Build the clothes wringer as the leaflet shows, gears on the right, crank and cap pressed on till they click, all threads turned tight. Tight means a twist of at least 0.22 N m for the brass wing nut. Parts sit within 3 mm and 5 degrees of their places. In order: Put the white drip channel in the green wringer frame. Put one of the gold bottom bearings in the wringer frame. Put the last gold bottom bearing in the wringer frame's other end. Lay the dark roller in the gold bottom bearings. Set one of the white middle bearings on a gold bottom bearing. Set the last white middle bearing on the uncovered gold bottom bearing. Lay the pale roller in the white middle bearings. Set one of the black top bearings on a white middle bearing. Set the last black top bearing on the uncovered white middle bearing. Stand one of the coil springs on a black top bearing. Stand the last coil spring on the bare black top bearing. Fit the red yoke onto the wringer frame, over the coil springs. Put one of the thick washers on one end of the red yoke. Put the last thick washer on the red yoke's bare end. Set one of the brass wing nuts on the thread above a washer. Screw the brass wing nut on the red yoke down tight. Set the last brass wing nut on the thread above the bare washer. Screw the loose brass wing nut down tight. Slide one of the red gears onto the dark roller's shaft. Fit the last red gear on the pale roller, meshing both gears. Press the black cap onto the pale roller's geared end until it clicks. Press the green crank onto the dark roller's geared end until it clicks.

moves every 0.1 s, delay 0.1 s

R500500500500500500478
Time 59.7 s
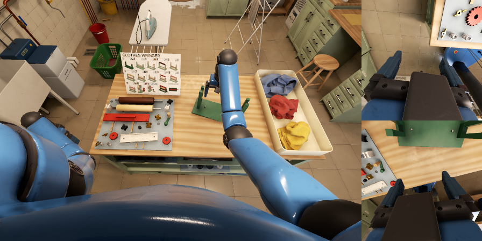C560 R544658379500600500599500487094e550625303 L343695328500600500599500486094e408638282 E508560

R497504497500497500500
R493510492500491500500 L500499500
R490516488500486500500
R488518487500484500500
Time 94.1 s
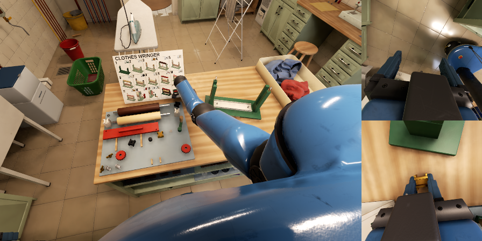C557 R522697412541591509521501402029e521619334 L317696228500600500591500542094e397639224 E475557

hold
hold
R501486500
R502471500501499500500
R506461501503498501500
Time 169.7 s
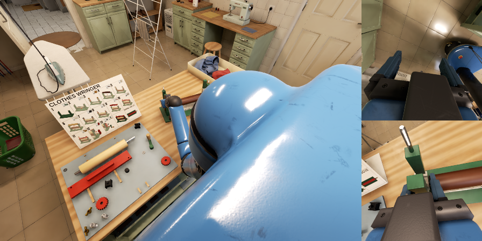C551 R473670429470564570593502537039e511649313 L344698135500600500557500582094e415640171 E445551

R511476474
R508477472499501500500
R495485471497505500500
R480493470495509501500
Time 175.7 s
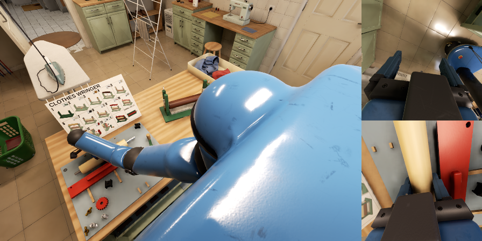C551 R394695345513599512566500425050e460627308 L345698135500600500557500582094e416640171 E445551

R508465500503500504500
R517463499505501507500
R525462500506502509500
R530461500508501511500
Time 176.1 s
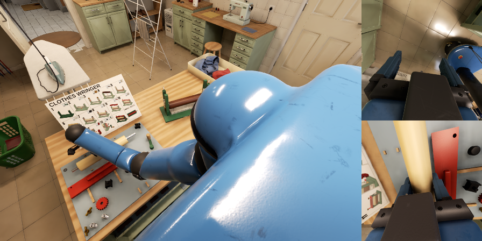C551 R398683345507599515565507425050e468634305 L345698135500600500557500582094e416640171 E445551

R533461500509501512500
R533460500509502512500
R533460501508502512500
R533460502508501512500
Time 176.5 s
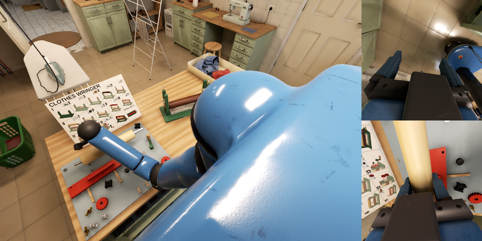C551 R412666345489596527561528426050e483645299 L344698135500600500557500582094e415640171 E445551

R536462506509502510500
R538465510509503509500
R541470515508503507500
R543475519507504504500
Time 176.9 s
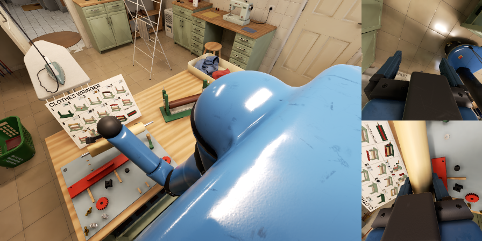C551 R428650347475588539553547429050e496650296 L345698135500600500557500582094e416640171 E445551

R543481524506505501500
R543486529505505499500
R543491532505505497500
R543495534504505495500
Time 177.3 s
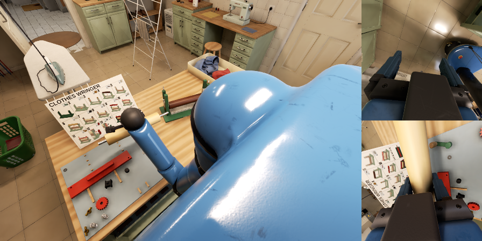C551 R447642358475584548547554430050e503652296 L344698135500600500557500582094e415640171 E445551

R542497535503506494500
R542497535502506494500
R542497535502505494500
R542497535501505494500
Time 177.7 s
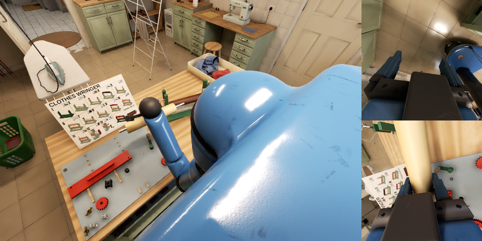C551 R466641373486584553546553429050e506652300 L344698135500600500557500582094e415640171 E445551

R542497534500505494500
R542497534500505495500
R541497535500505495500
R542497534499505495500
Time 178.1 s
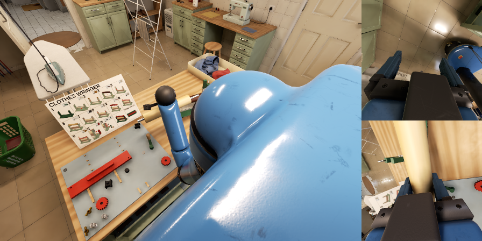C551 R484641388497585553545549425050e508650307 L344698135500600500557500582094e415640171 E445551

R541497535497505495500
R538497537496505495500
R533498540494504495500
R528498543492504496500
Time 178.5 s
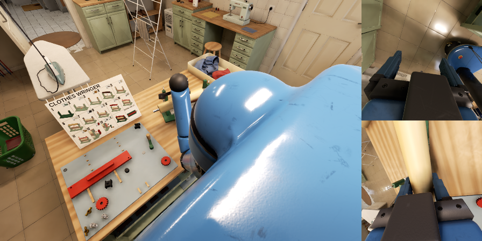C551 R501642404507587548543541420050e511646319 L344698135500600500557500582094e415640171 E445551

R521497545489504497500
R513497547487503497500
R505496545487503498500
R499496540487502499500
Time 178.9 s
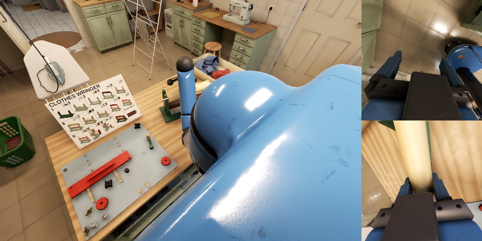C551 R511643423514594532540524412050e512634340 L344698135500600500557500582094e415640171 E445551

R495495536487502499500
R494495531489501499500
R494495524491501500500
R496495513
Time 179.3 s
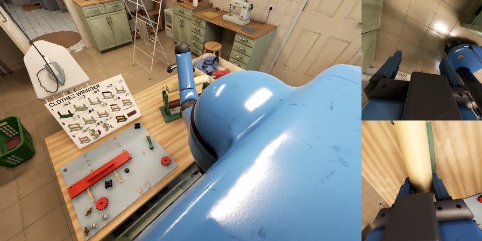C551 R509643439516598511538504408050e510613358 L344698134500600500557500582094e415640171 E445551

R499494504499500500500
hold
hold
hold
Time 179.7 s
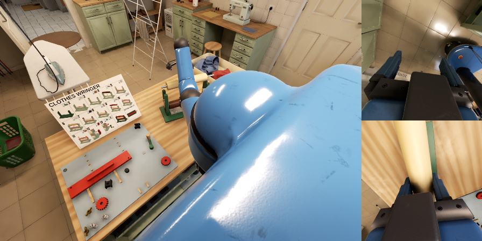C551 R508643443516598506537500407050e509605362 L344698134500600500557500582094e415640171 E445551

hold
R500496499
R501496498
hold
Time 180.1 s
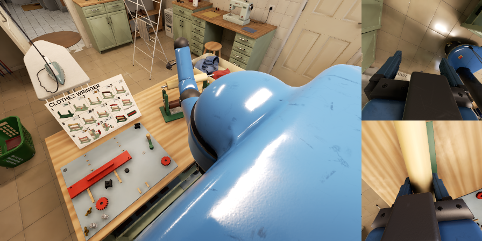C551 R508642443516598506537500407050e509605362 L344698134500600500557500582094e415640171 E445551

hold
hold
R499509499
R499522499
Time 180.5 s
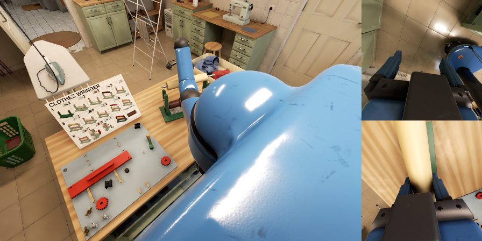C551 R509643443516598507537500407050e509606362 L344698135500600500557500582094e415640171 E445551

R499527499
R499526500
R500525500
R500523499
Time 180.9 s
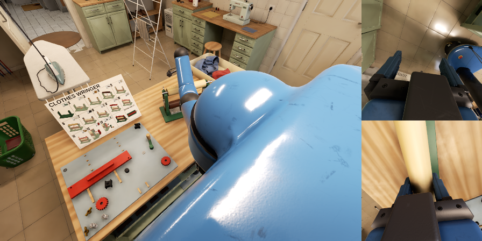C551 R508656443516598506537500407050e509609360 L344698134500600500557500582094e415640171 E445551

R500515498
R499508499
R500505499
R500503499
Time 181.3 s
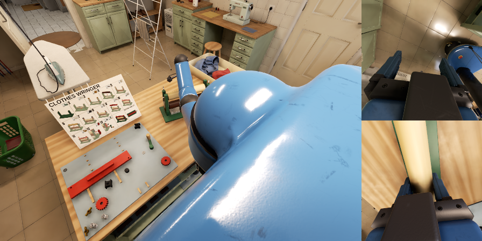C551 R508664443516598506537500407050e509610360 L344698134500600500557500582094e415640171 E445551

R500501499
hold
hold
hold
R500504499
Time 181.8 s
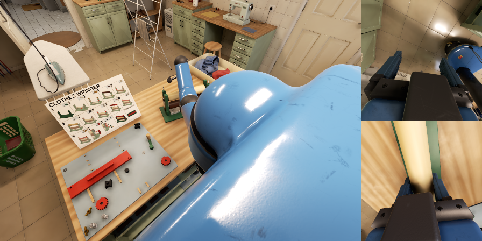C551 R508665443516598506537500407050e509610360 L344698134500600500557500582094e415640171 E445551

R500511499
R500510499
R500505500
R500501500
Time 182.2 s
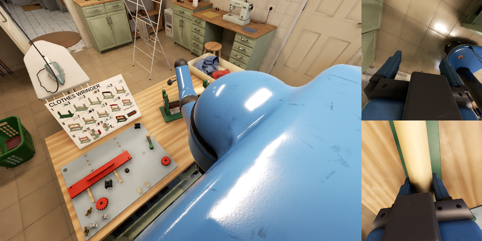C551 R508669443516598506537500407050e509611359 L344698134500600500557500582094e415640171 E445551

R500498499501500500500
hold
hold
hold
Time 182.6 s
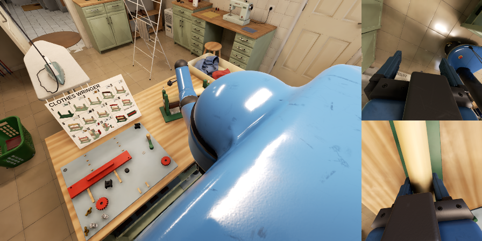C551 R508670443516598507537501407050e509611359 L344698135500600500557500582094e415640171 E445551

hold
R501500499500500500510
hold
hold
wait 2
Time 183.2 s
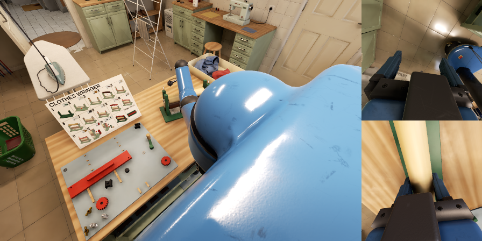C551 R508670443516598507537501407058e510611360 L344698135500600500557500582094e415640171 E445551

R500500500
hold
hold
hold
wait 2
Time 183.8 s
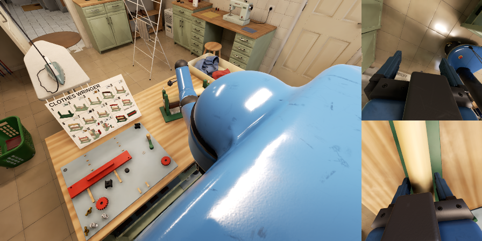C551 R508670443516598507537501407060e509611360 L344698135500600500557500582094e415640171 E445551

R500500500
hold
R500500500
hold
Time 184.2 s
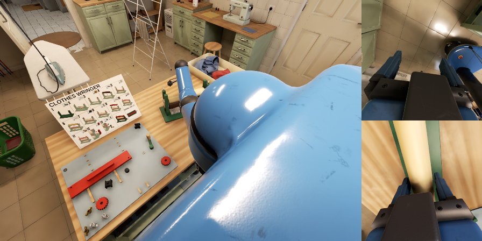C551 R508671443516598507537501407060e509611360 L344698135500600500557500582094e415640171 E445551

hold
R500484500
R500467499
R496459495502498500500
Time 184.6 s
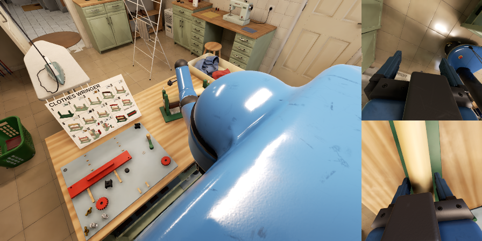C551 R508668443516598507537501407060e509611360 L344698135500600500557500582094e415640171 E445551

R492458489504496500500
R486460481506494500500
R479465473508491500500
R473478465510489500500
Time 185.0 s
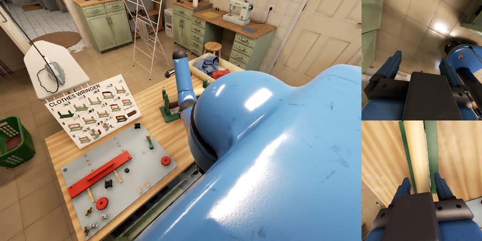C551 R505649438515598514543507410060e508617355 L344698135500600500557500582094e415640171 E445551

R469491460511488500500
R468497458511487500500
R468499458511487500500
R467500458510487500500
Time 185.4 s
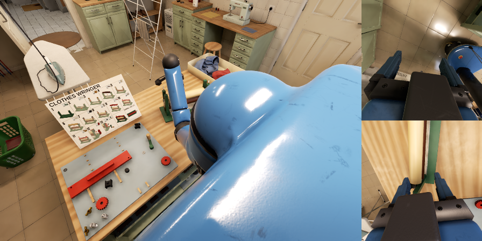C551 R492643422510594533558522422060e504633339 L344698135500600500557500582094e415640171 E445551

R467500457509487500500
R467500457508487500500
R467500457507487500500
R466500456506486500500
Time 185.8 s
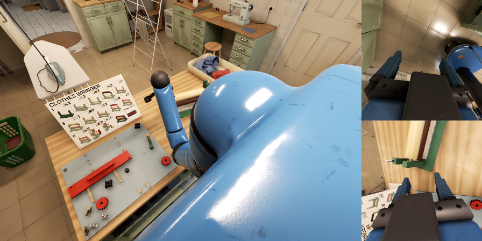C551 R477642403502588548572532439060e502644320 L344698135500600500557500582094e415640171 E445551

R466501456505486501500
R467501456504487500500
R467501456503487500500
R467504456502487499500
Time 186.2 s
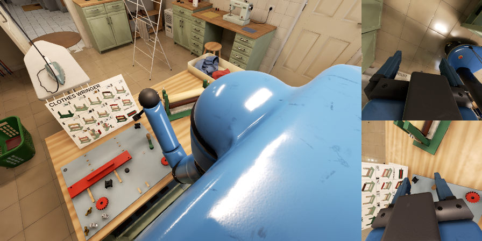C551 R463642383491583555583537457060e502650305 L344698135500600500557500582094e415640172 E445551

R467507455502487498500
R467510455501487497500
R469513456500487496500
R469516456499487495500
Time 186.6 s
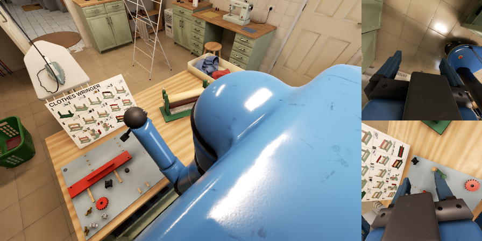C551 R448645363483582555590535476060e504652295 L344698135500600500557500582094e415640172 E445551

R470519457498487494500
R471522458497488493500
R471524458497488493500
R472525458497488492500
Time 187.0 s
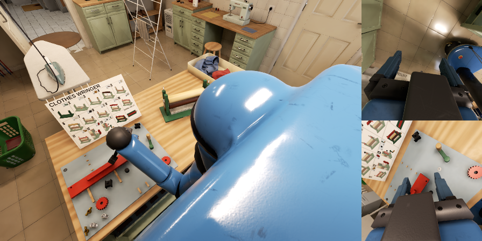C551 R435653344481584550596526493060e504653289 L344698135500600500557500582094e415640172 E445551

R473526458497488492500
R472526458496488492500
R472525459496488492500
R472525459496488492500
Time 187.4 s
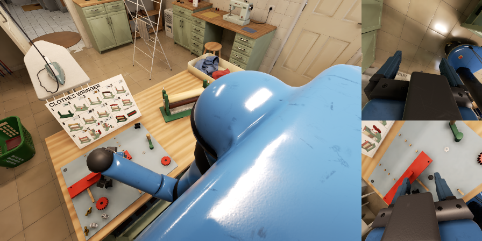C551 R423664325483588544599514510060e501652286 L344698135500600500557500582094e415640172 E445551

R474525459497488492500
R477521465497490493500
R482516472497492495500
R490509484498495497500
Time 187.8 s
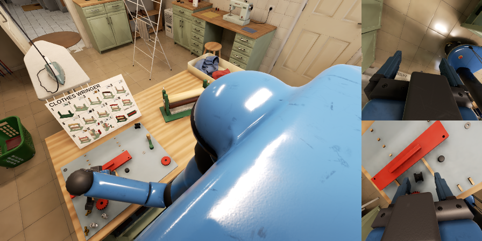C551 R412675308487592537597503526060e494651284 L344698135500600500557500582094e415640172 E445551

hold
hold
hold
hold
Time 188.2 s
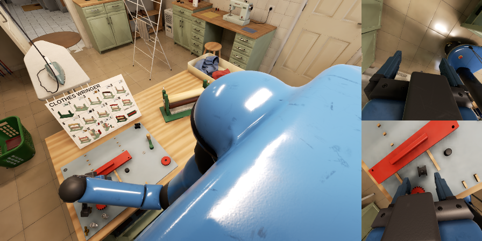C551 R409677304489593536595500530060e491650283 L344698135500600500557500582094e415640172 E445551

R498512504500500500484
R497525509
R497528509
R497524508
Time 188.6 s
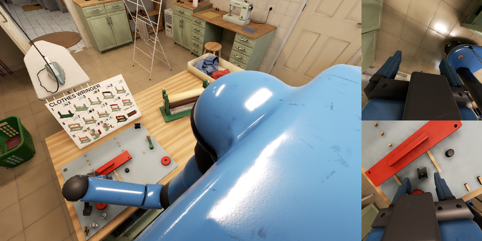C551 R409683306489593535595500530051e492650283 L344698135500600500557500582094e415640172 E445551

R499518505
R500513502
R500512500
R501511500
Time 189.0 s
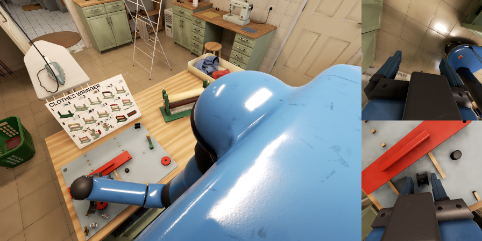C551 R408691308489593535595500530044e493651284 L344698135500600500557500582094e415640171 E445551

R501506500
R500502500
hold
hold
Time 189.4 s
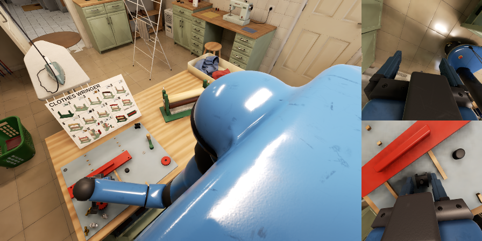C551 R408695308489593535595500530044e494651284 L344698135500600500557500582094e415640171 E445551

R500499500500500500476
hold
hold
hold
hold
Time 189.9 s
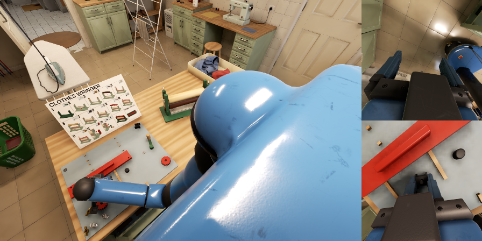C551 R408695308489593535595500530029e494651284 L344698135500600500557500582094e415640172 E445551

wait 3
R502487502
R504475507
R512475521
R519480536501499500500
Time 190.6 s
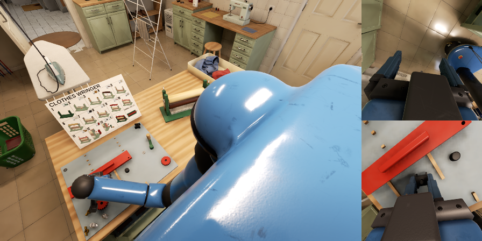C551 R409689309488593535595501530029e494651284 L344698135500600500557500582094e415640172 E445551

R523482542
R523482543
R523482543
R523482543500499499500
